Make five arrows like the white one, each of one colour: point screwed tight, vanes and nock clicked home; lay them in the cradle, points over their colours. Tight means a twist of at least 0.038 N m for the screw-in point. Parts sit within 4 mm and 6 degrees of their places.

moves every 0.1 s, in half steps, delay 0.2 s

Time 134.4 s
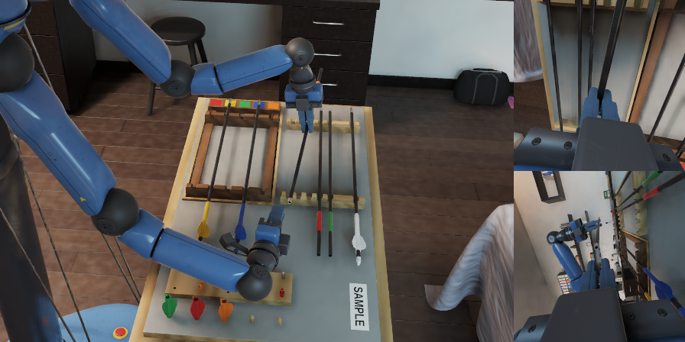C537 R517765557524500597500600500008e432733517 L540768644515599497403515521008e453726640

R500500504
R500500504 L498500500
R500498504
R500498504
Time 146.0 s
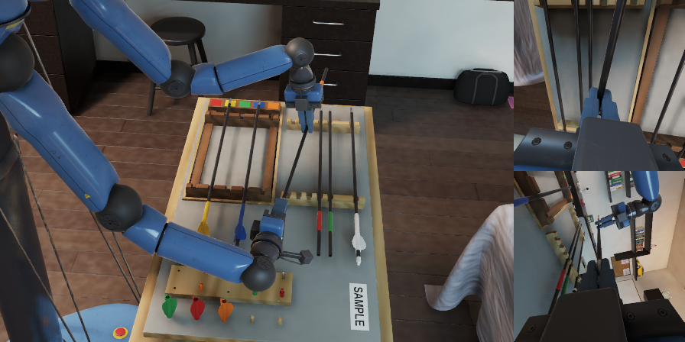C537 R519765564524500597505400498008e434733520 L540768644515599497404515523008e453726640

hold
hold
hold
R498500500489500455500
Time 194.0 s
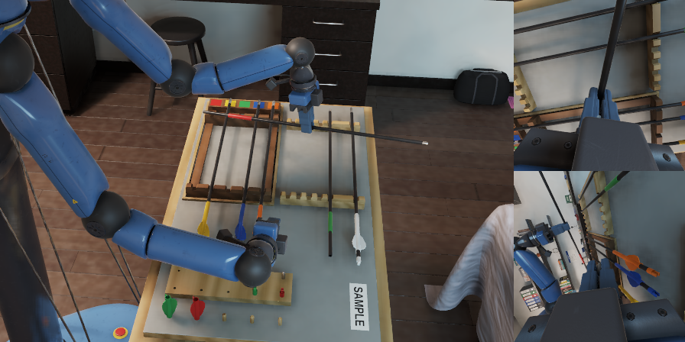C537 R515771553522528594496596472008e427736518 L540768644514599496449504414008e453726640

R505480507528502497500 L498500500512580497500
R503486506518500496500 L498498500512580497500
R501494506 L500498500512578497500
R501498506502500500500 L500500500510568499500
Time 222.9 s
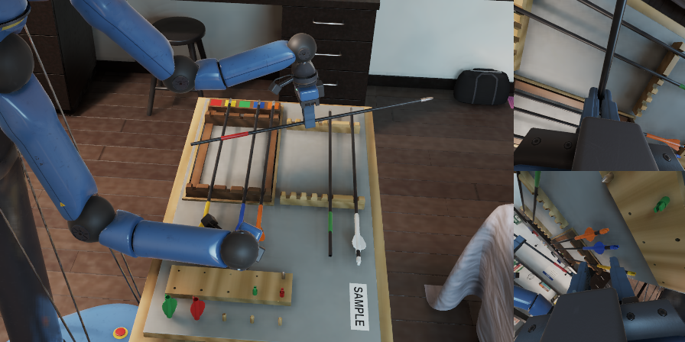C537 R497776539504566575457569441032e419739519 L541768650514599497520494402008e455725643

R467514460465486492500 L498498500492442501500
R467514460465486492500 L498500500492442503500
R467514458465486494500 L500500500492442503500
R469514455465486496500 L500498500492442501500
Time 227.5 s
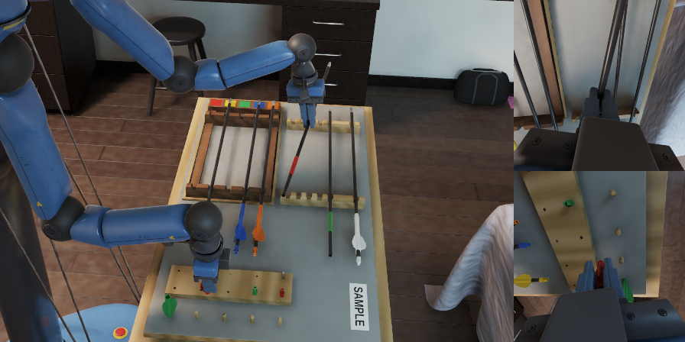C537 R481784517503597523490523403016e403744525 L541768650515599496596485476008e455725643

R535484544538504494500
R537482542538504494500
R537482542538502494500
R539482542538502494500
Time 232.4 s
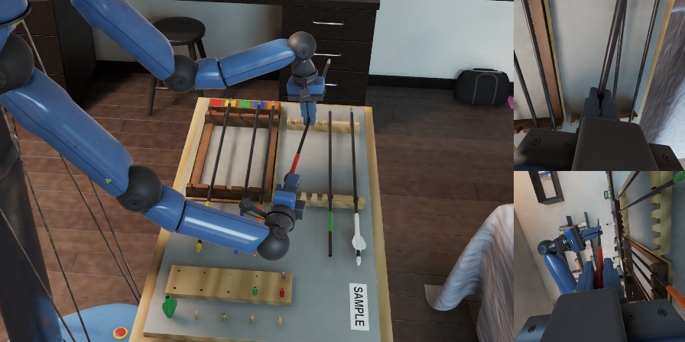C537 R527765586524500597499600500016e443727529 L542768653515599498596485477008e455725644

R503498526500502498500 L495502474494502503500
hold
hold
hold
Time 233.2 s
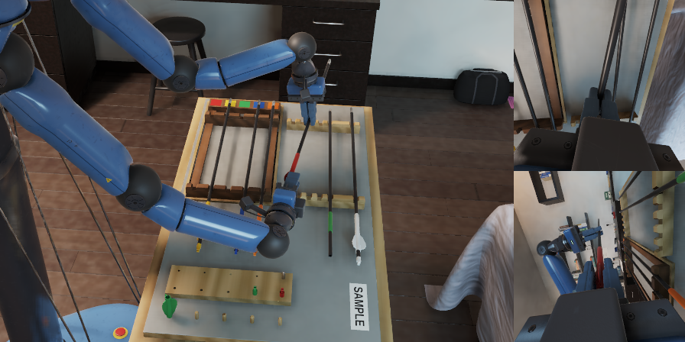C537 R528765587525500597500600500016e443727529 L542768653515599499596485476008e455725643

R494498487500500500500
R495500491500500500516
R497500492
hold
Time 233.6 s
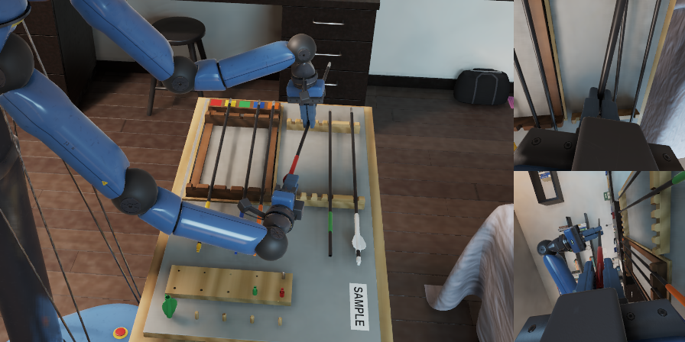C537 R527765585525501597500600499016e441729528 L541768650515599497596485476008e455725643

hold
hold
hold
hold
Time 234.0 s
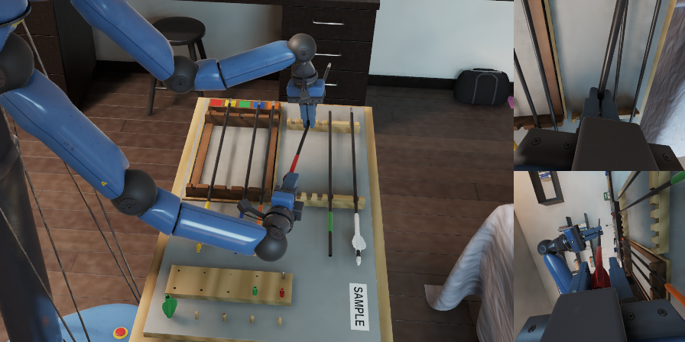C537 R527765584525501597500600499032e440729528 L541768650514599496596485476008e455725643

hold
R496500486
R490500469500500500496
R486500445
R481500428498500500500
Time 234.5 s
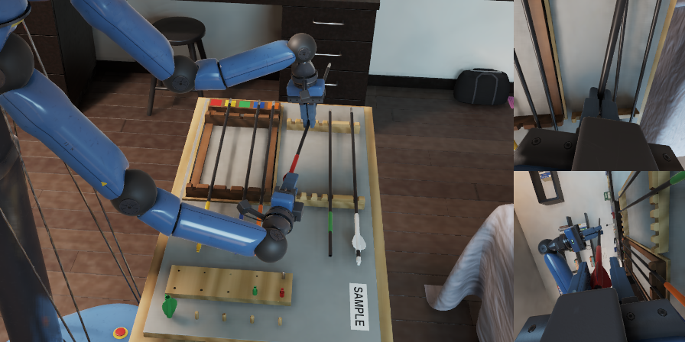C537 R526765583525500597500600500032e440729527 L541768650514599496596485476008e455725643

R483504427490498501500
R487512439482498502500
R495516454472498505500
R496522466466496506500
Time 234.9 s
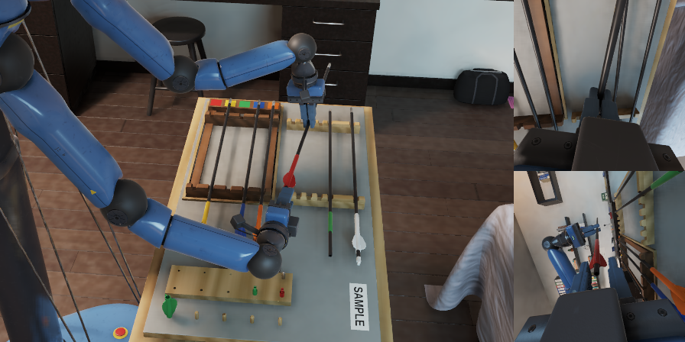C537 R523766569524504597499600496028e435732522 L541768650514599496596485476008e455725643

R499524470464496506500
R499524470462496506500
R498524466462496504500
R498524464462498504500
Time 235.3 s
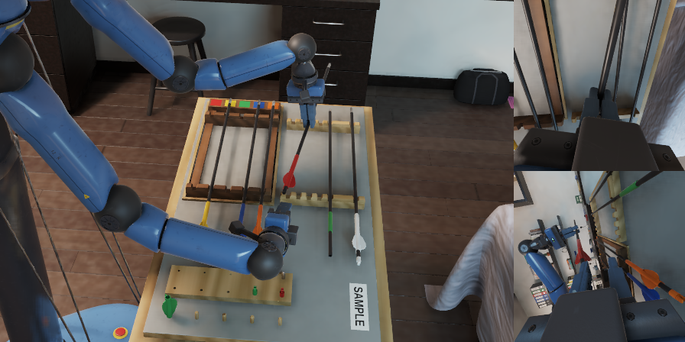C537 R522769561522524595496597476028e433733520 L541768650514599496596485476008e455725643

R498522464462498506500
R498522466462496506500
R498522466462496506500
R498522466462496506500
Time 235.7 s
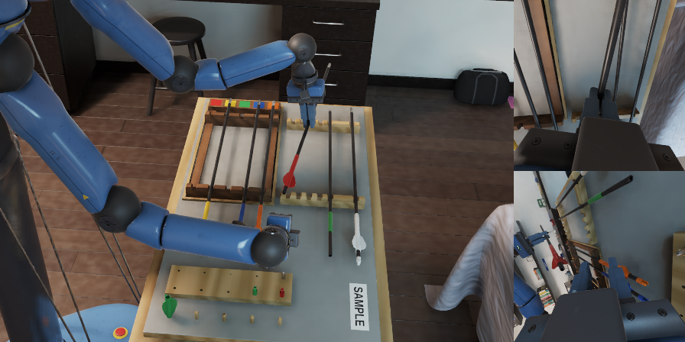C537 R521775553519551584493586449028e433733519 L541768650514599496596485476008e455725643

R498522464462498504500
R498522462462498504500
R496520462462496506500
R496518462462496506500
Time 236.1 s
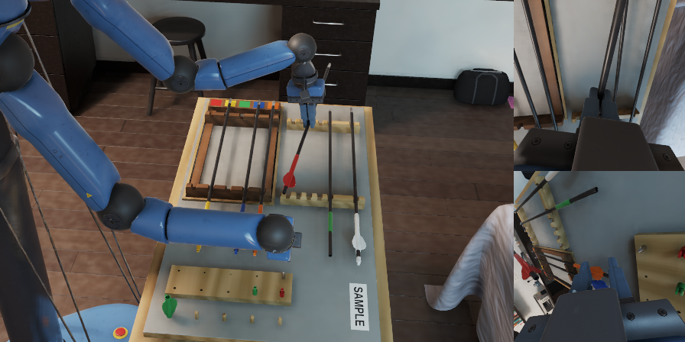C537 R521781544513576564490565425028e434732520 L541768650514599496596485476008e455725643

R498520462462496506500
R500518462462498506500
R498518462462498506500
R495518460462496506500
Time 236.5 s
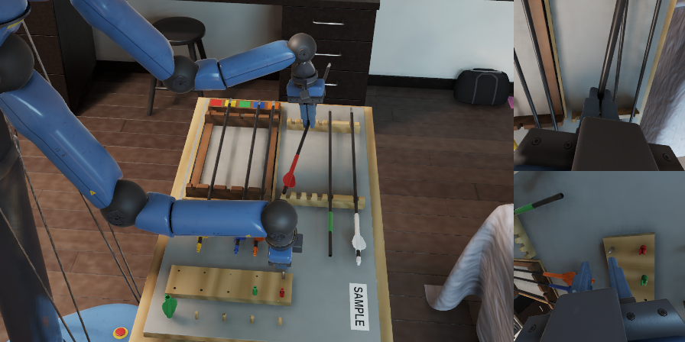C537 R520785536507591540490540409028e436731522 L541768650514599496596485476008e455725643

R498516462464496504500
R498512466468498504500
R499508474476498503500
R498506484484498502500
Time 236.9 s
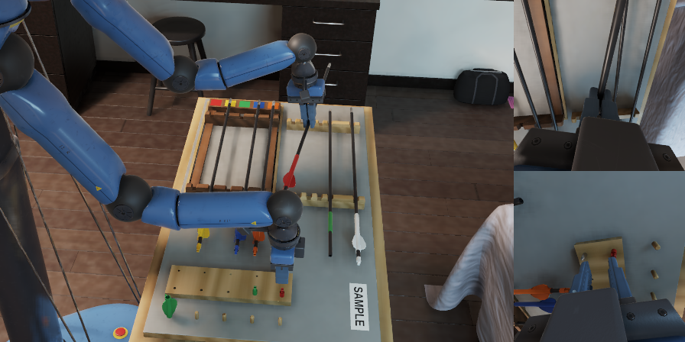C537 R520789527502599513491513401028e438730525 L541768650514599496596485476008e455725643

hold
hold
hold
R500506500
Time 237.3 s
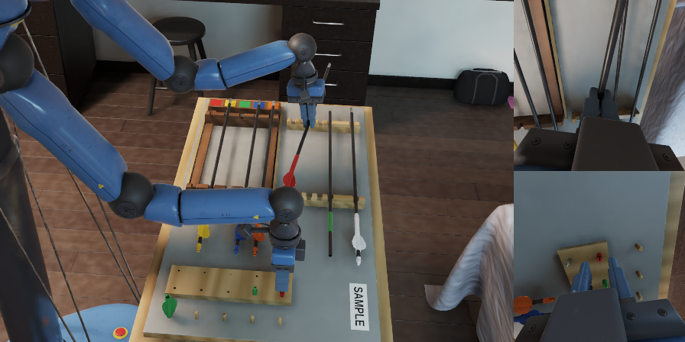C537 R519791523500600500492500400028e439730526 L541768650514599496596485476008e455725643

R500514500
R500524500
R500532500
R500530500
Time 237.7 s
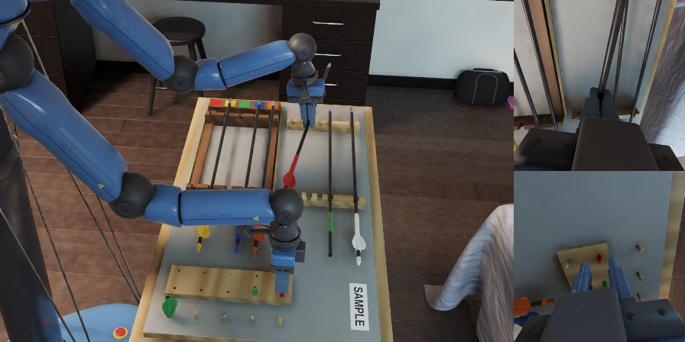C537 R519792523500600500492500400028e439729526 L541768650514599496596485476008e455725643

R500524500
R500514500
R500506500
hold
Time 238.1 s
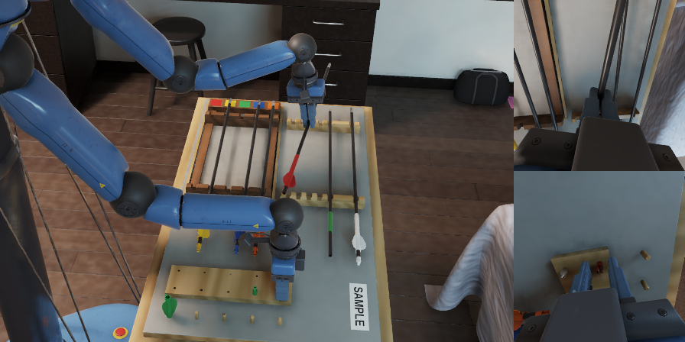C537 R519799523500600500492500400028e440729526 L541768650514599496596485476008e455725643

hold
R498500500500500502472
hold
hold
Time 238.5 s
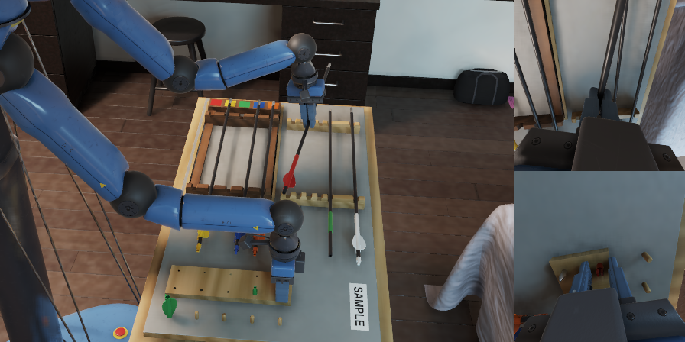C537 R520800523501600500492500400028e440729526 L541768650514599496596485476008e455725643

hold
hold
hold
hold
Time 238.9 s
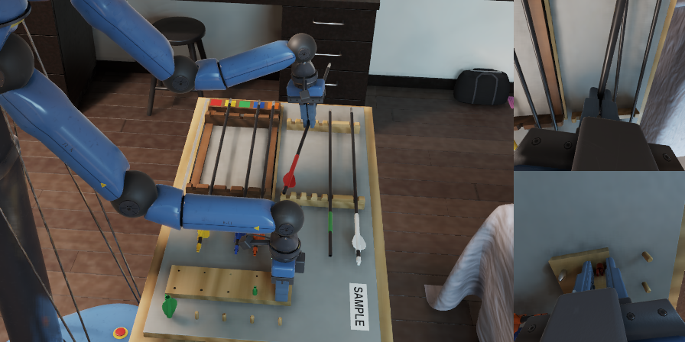C537 R519800523500600500492500400014e441729526 L541768650514599496596485476008e455725643

hold
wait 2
R500492500
R500484500
R500476502502500498500
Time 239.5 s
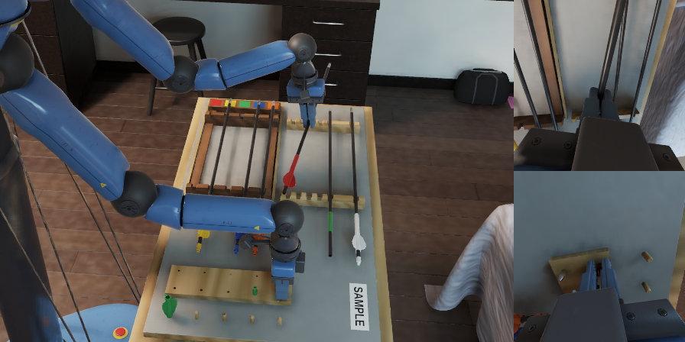C537 R519800523500600500492500400009e441729526 L541768650514599496596485476008e455725643

R499470506506500497500
R498470516516502498500
R497474525528502497500
R498478530534502496500
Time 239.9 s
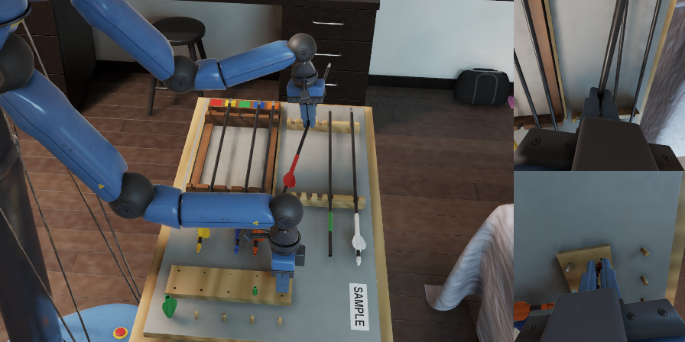C537 R519794524501600504491504400009e439729526 L541768650514599496596485476008e455725643

R498480534536504496500
R500478534538504494500
R498478536539502493500
R498476534538502494500
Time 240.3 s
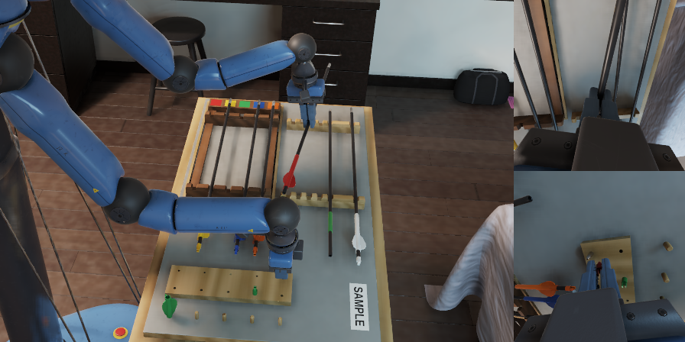C537 R519789531505596529490529405009e437731523 L541768650514599496596485476008e455725643

R498476534538504494500
R498476534538504496500
R498476534538502496500
R500476532538502494500
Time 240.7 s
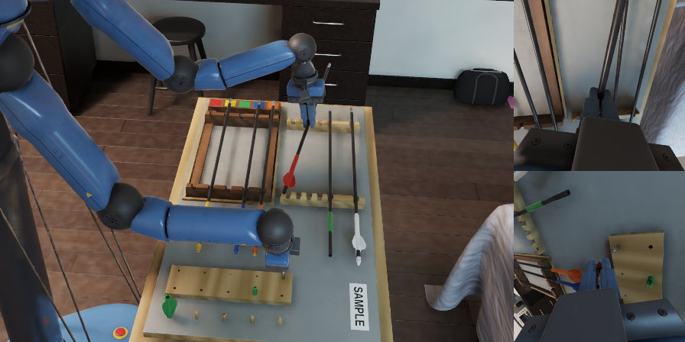C537 R519784539511583555490556418009e434732521 L541768650514599496596485476008e455725643

R498474532538504494500
R498472532538504494500
R498474530538502494500
R498474530538502494500
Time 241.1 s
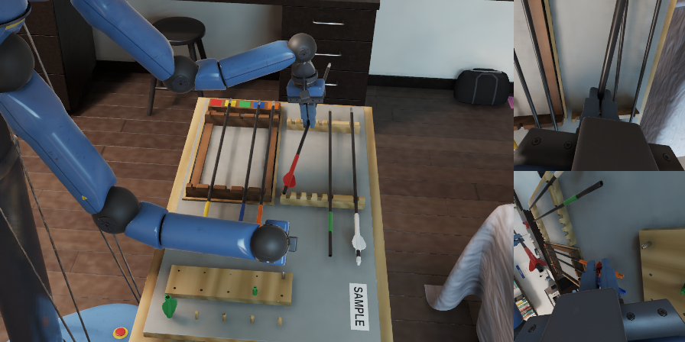C537 R519779546515566573491575434009e432733519 L541768650514599496596485476008e455725643

R498472530538504496500
R498472530538504496500
R497472529538502494500
R499472528538502494500
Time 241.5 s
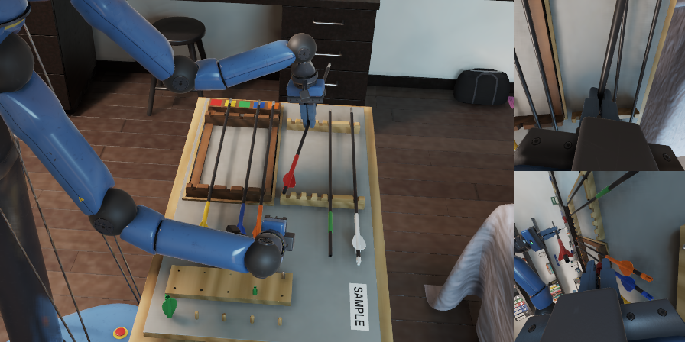C537 R519772554520539590494592462009e431734518 L541768650514599496596485476008e455725643

R499472528536504494500
R499474526532504494500
R499480526528502497500
R501486522518500498500
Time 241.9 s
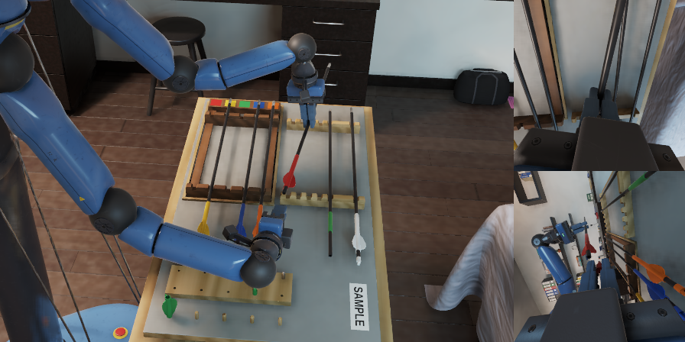C537 R519766560524512597498599489009e431734519 L541768650514599496596485476008e455725643

R502494518508500499500
R501498512
hold
R498500502
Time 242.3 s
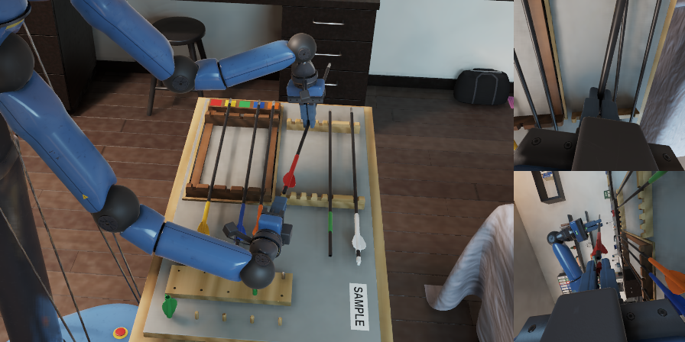C537 R519764564524500597500600500009e432734520 L541768650514599496596485476008e455725643

hold
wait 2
R500498502
R502496504498500500500
R503496508
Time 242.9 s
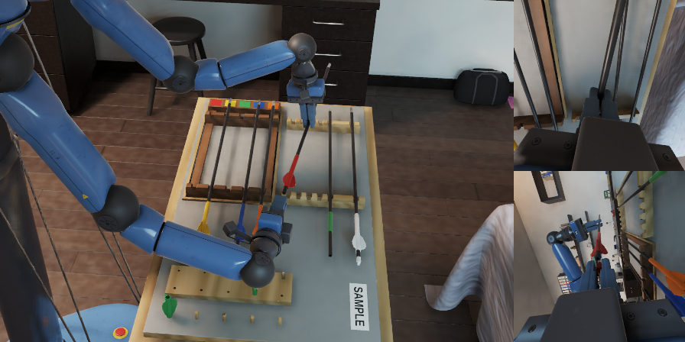C537 R519764565524500597500600500009e432734521 L541768650514599496596485476008e455725643

R501498508498500500500
R501498508
R501498506
R501498508
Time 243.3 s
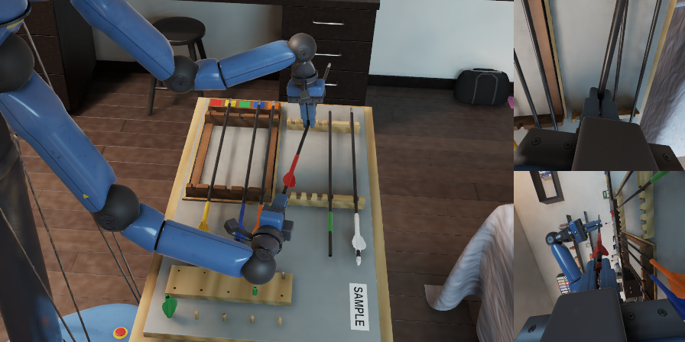C537 R520764566524501597500600499009e432734521 L541768650514599496596485476008e455725643

R501500510
R504500514
R504498518
R505500522
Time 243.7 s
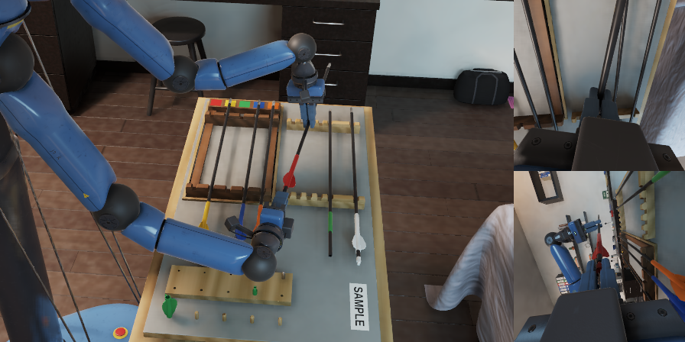C537 R520763568524502597499600499009e432734522 L541768650514599496596485476008e455725643

R505500524
R505500524
R502498520
R499498512 L496502486
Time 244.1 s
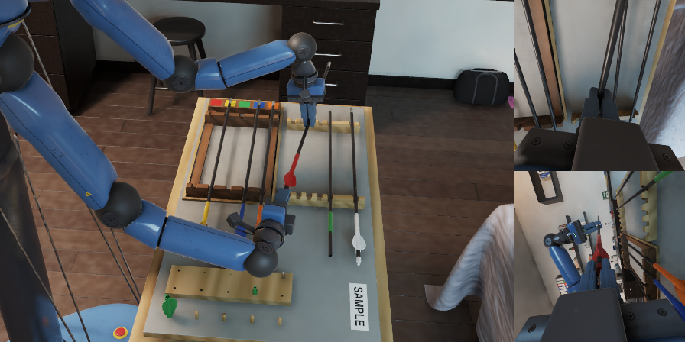C537 R521764571524502597499600499009e433733523 L542768651515599497596485476008e455725643

R498498504
R497498494
R494498487
R497498488
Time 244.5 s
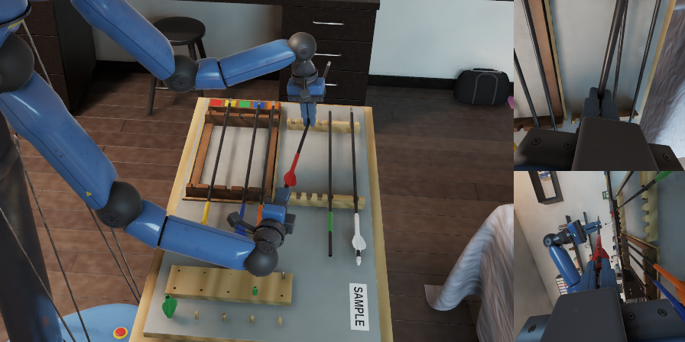C537 R521764572524502597499600499009e433733523 L542768652515599497596485476008e455725643

R497498492
hold
R499500494
R499500494
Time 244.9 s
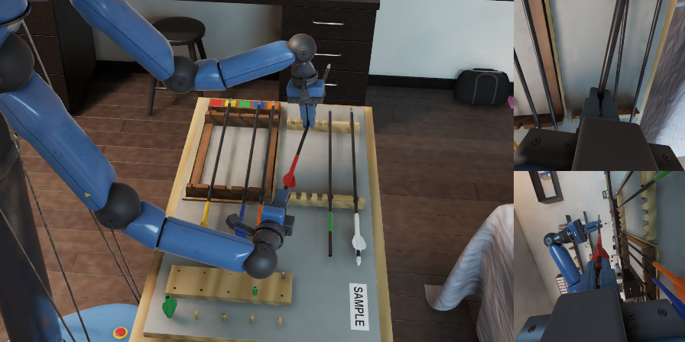C537 R520763570524501597499600499009e432734523 L541768650514599496596485476008e455725643

hold
R499500494500502500517
hold
hold
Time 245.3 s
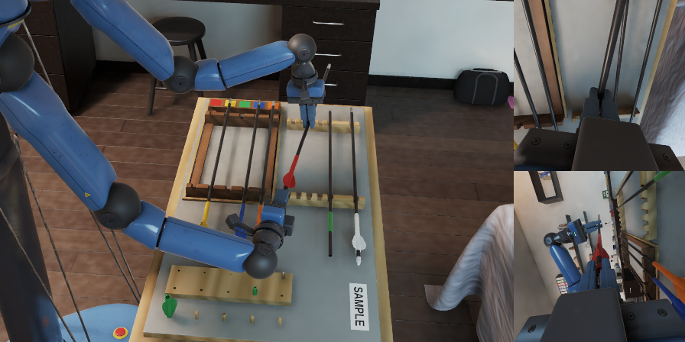C537 R520763570524502597499600499009e432734523 L541768650514599496596485476008e455725643

hold
hold
hold
hold
hold
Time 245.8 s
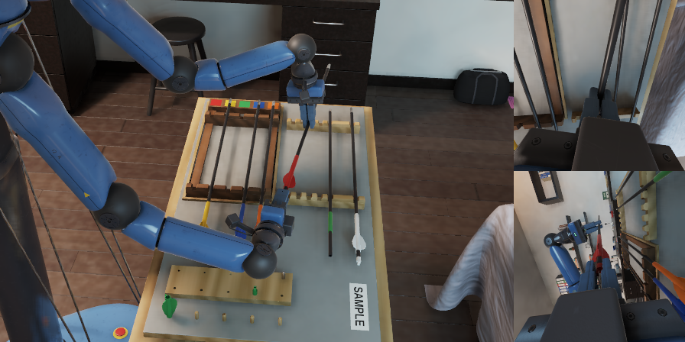C537 R520763570524502597499600499011e432734523 L541768650514599496596485476008e455725643

R498500498
R497500490
R493500479498500500500
R492502467494498501500 L496500498
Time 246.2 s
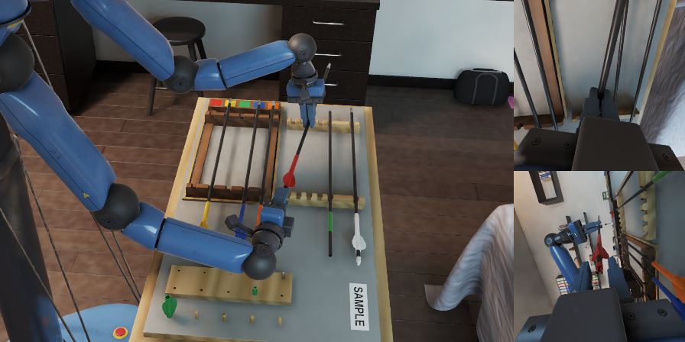C537 R520764569525502597499600499026e432734522 L541768650514599496596485476008e455725643

R494508462488498501500 L486502498
R496514468478498503500 L461508494500498500500
R497520478468498506500 L433516492500496500500
R500524482464498506500 L410524490500494500500
